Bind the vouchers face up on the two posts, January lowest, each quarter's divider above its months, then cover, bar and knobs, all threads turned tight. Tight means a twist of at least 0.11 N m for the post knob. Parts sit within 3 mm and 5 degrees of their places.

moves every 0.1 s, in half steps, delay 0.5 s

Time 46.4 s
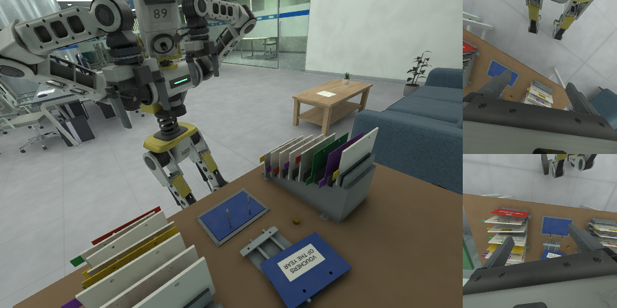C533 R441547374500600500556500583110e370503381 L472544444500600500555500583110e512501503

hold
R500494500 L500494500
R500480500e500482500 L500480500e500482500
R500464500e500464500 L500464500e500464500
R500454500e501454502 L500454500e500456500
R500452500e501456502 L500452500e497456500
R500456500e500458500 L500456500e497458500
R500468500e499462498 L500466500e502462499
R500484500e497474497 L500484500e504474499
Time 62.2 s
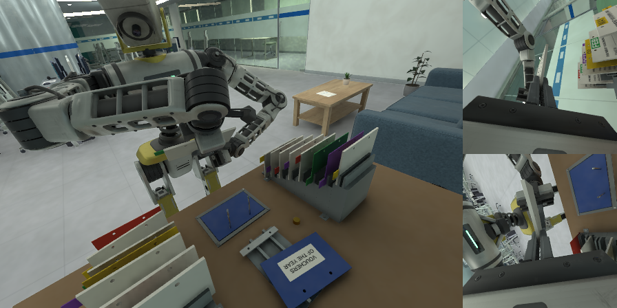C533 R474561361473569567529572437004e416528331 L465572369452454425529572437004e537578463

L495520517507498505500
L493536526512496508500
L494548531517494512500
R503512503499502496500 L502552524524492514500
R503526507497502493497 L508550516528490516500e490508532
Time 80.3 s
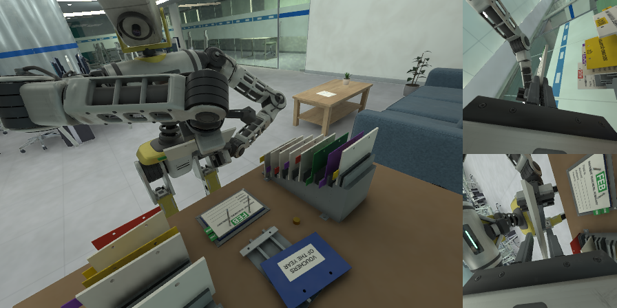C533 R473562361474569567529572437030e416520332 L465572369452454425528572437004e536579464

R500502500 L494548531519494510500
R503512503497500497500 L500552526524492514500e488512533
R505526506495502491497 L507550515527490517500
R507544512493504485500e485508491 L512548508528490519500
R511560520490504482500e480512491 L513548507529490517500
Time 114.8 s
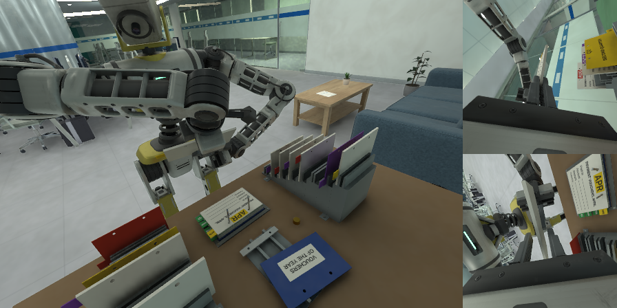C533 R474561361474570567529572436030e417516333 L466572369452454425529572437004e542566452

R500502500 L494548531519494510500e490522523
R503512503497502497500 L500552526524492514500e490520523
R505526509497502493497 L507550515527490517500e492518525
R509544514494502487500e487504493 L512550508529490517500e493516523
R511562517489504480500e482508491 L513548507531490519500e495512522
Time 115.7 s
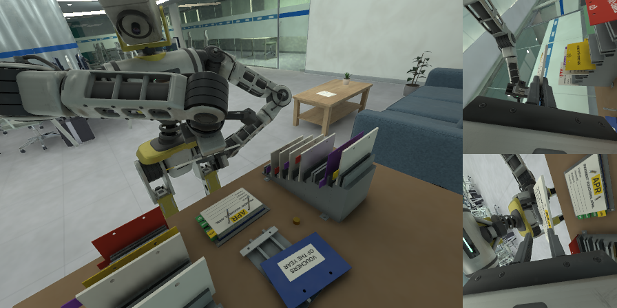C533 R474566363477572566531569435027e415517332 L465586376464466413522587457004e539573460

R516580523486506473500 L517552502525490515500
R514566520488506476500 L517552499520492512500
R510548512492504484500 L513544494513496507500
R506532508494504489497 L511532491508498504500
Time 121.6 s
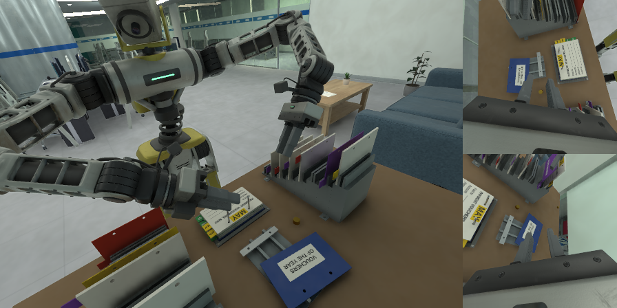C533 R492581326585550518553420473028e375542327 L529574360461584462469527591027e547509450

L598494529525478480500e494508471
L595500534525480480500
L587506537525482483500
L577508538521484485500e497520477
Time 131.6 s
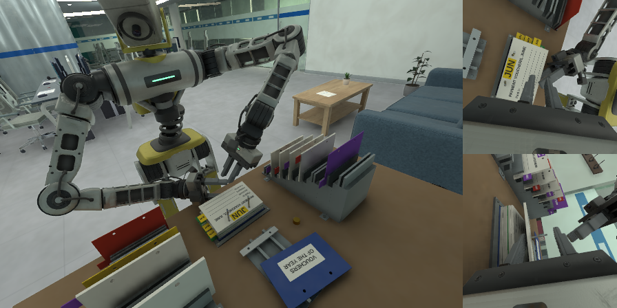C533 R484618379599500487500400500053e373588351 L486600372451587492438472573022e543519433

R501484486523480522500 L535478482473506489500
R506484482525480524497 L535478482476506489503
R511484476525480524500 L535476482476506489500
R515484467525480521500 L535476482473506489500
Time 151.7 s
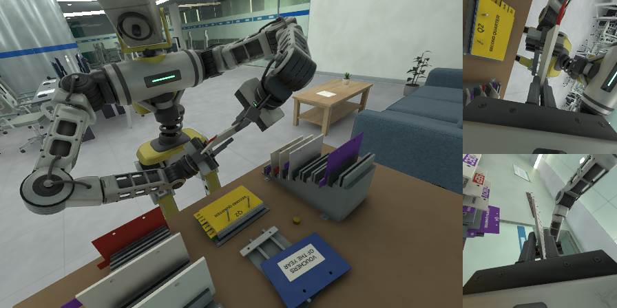C533 R490572387585453523448428547004e391568334 L496562377444570545448428546004e536514423

hold
R497504503501500502500
R491514508503502503500
R482528512508504507500
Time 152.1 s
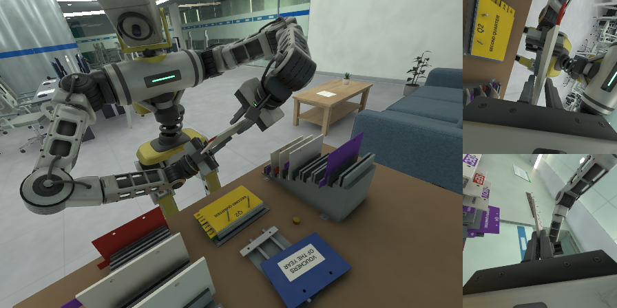C533 R490572387585454523448428547004e391568334 L496562377444569545448428547030e536514423

R473542514514506511500
R472550510518508516500 L497506500497500500500
R478552502524508520500e479522515 L494518499494498499500
R486550496526508523500 L489534499489498499497
R490550490526510523500 L483552495482496497500
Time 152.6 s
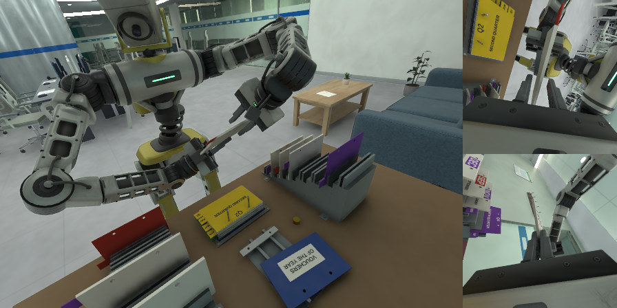C533 R489574389587455522450426546004e390571335 L496562377444569545448428546030e536514423

R490548488526512523500 L477570493475494495495
R490546488526512523500 L472586491471494496500e516518520
R490548488525510524500 L470592491468494495500
R488550489526510523500 L470592491465492495500
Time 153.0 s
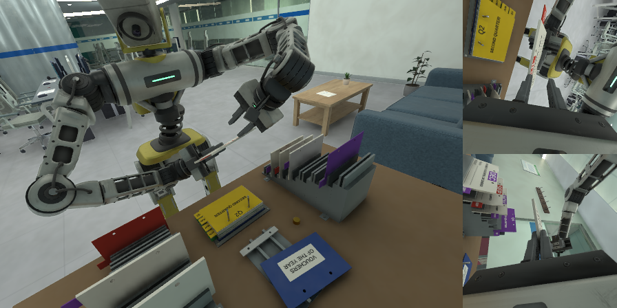C533 R484585390593464510463414535004e385576339 L495564377444571543448430548030e538515425

R491552486524510520500e491508508 L471586493468492495495
R495554484519508518500e498504504 L475574492472494497500
R500548484514506514500 L481556492477496498500
R503538487509504508500 L488540494485496497500
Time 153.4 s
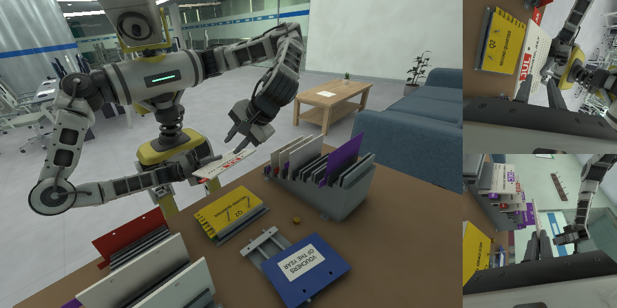C533 R481596387598481496482404519004e380580342 L489581376445580526444442559025e541520428

R505524491505502503500 L493524498490498498500
R503510495501500502500
hold
hold
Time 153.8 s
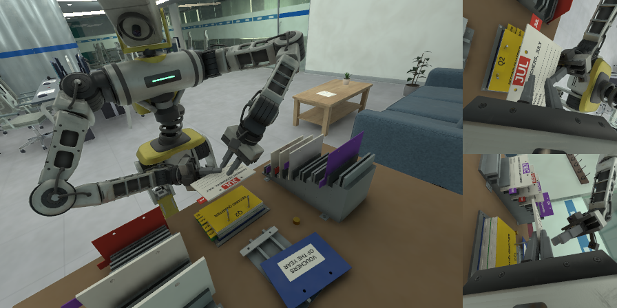C533 R480607384599497488498400503004e379581343 L483599374447585505439458567020e543526431

hold
hold
hold
hold
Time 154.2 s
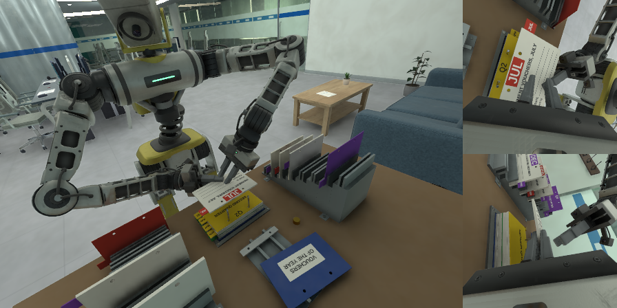C533 R481612382599500486500400500004e379582344 L482603374448585499438463569020e544527431

R510500490
R516502479
R515508480
R510514487
R505518493
R502520499
R500520500
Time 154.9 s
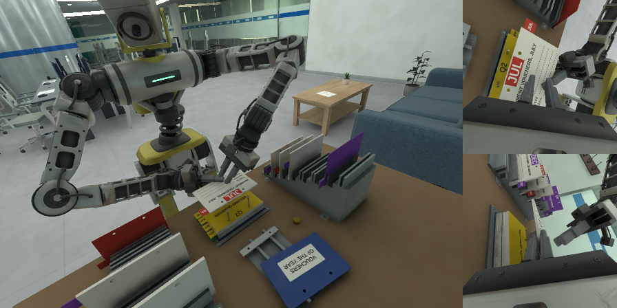C533 R482612381599500486500400500004e380581343 L482603374448585499438463569020e544527431

R500518500
hold
hold
R500500500
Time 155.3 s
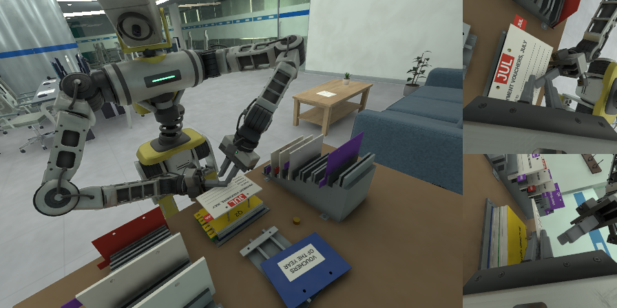C533 R484615378599500487500400500004e381582344 L482603374448585499438463569020e544527431

hold
R500500500500500500518
L505496496496500498500
R500500500500500500524 L511492491490500498500
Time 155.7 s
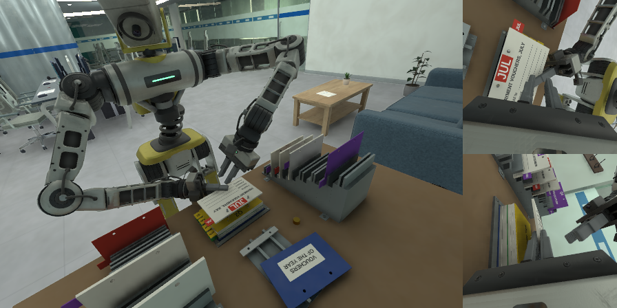C533 R484618378599500487500400500004e381583344 L482603374448585499438463569020e544527431

L517488486483502495500
R498500501 L525482483477504493500
R490498510 L531476478470506491500
R482498525 L534474475467506491503
R473496543503498500500 L537474473466506489500
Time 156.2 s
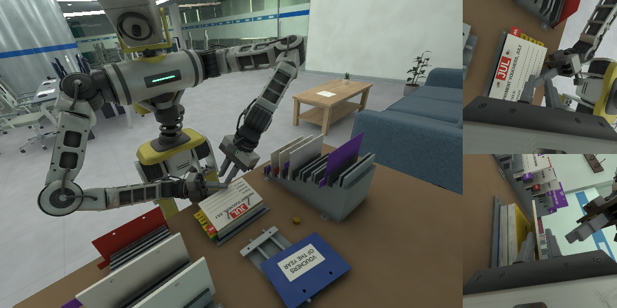C533 R484618378599500487500400500036e381583345 L483602373449586497438465570020e544526432

R470490552507496502500e491506508 L538472474466506489500e511486535
R492482540515490509500 L538470474464506491500
R518474522524484514500 L537470473464506491500
R536470507530482514500 L537470473466506489500
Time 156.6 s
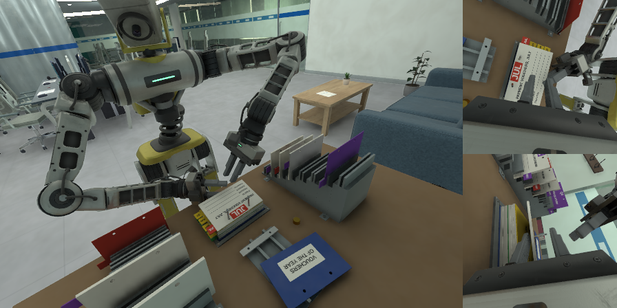C533 R482618380599500487500400500039e380584345 L488598369453586482439483577020e547524439

R542468497530482514500 L535470474466506489503
R551468484528482516500 L535470474466506489500
R563468467528482516500 L537470475464506491500
R571466450528482516500 L538470474464506491500
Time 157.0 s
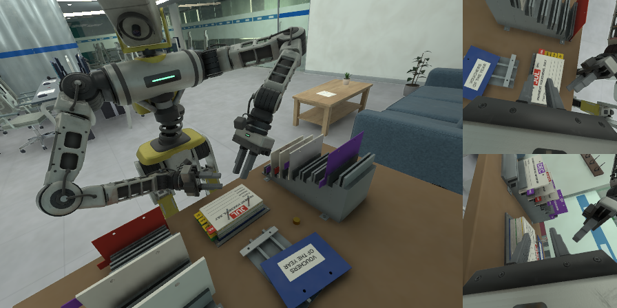C533 R479615389600506492505400492039e380582344 L497592363458582461442509581023e549522447

R568464437528486519500 L537470475466506489500
R560460428525490521500 L537468475466506489500
R549456421523492522497 L535468477465506492503
R533452417520496525500 L535466477465506492500
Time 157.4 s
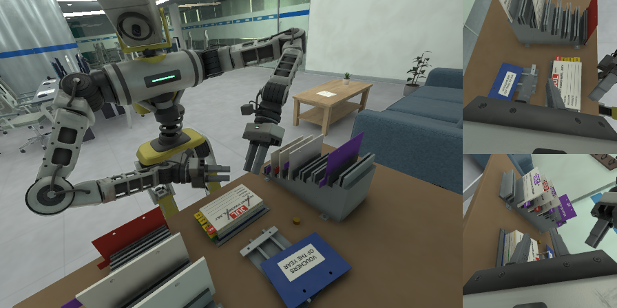C533 R490608387598517508519406472039e385573337 L504585357462572442448535578026e551524454

R519450412516500529500 L534468475466506489500
R507450410511504532497 L529470479468506490500
R492448408508508532494 L526476484474504493500
R481446407505510532500 L520482489481502495500
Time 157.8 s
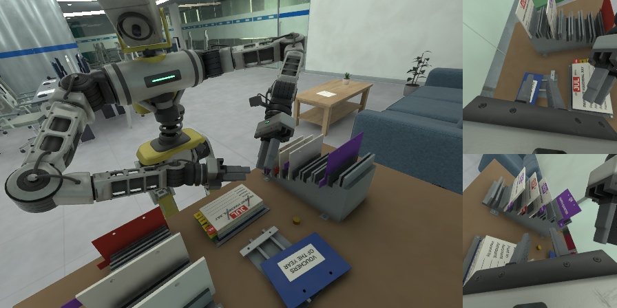C533 R504600373593528522535417456039e393556329 L513578352464557426455558568027e552530460

R472448409501512533497 L514488491486502496500
R465448410498514532500 L506494495
R461450411496514534500
R457454412498514535500e506424536
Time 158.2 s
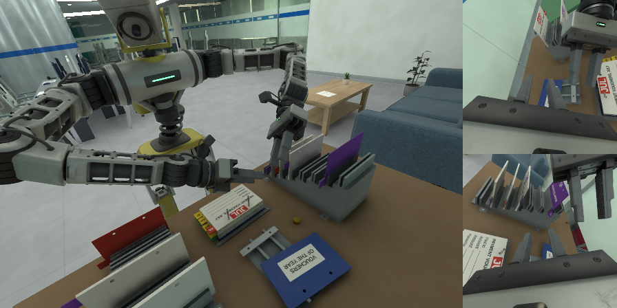C533 R507589353585545526552433447030e397527326 L520571347464540416462576553029e552538463

R453460414498514535497e503452526
R450468417496514537500e501474514
R451474421496514537500e505490506
R451482424498514535500e507504499
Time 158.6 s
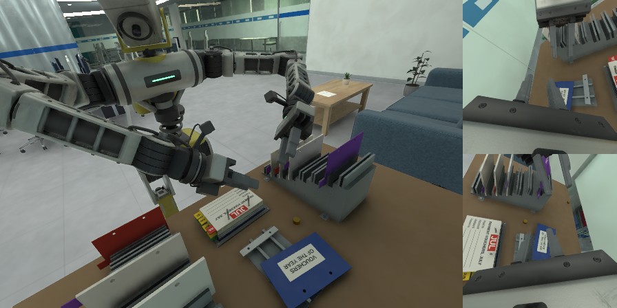C533 R500577333574565519561448441027e399502332 L522569345464534413464581547029e551542464

R448486426498514535500e509516492 L500500500
R445492429498514535500e514520491
R445496432498514535500e521524491
R447502438498512535500e526530491
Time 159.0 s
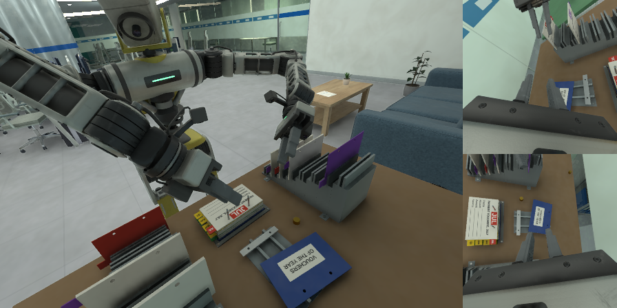C533 R489569314555583510566464434024e399495336 L522569345464534413464581547029e552542464

R445506442496512534503e528534490
R448508449497512531500e526536491
R455508457499512527500e528536493
R469508468498508520500e525528495
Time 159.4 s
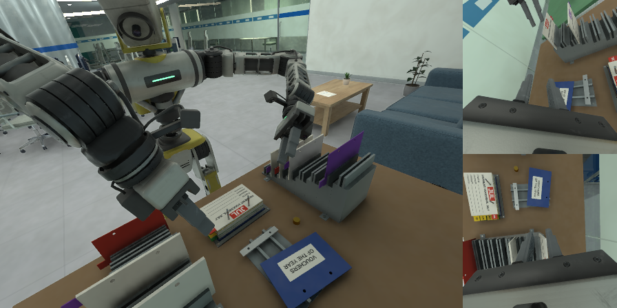C533 R478566298532595504566481428024e402499334 L522569345464534413464581547029e552541464

R481506480499504514500e520522499
R490504490
hold
R500500500
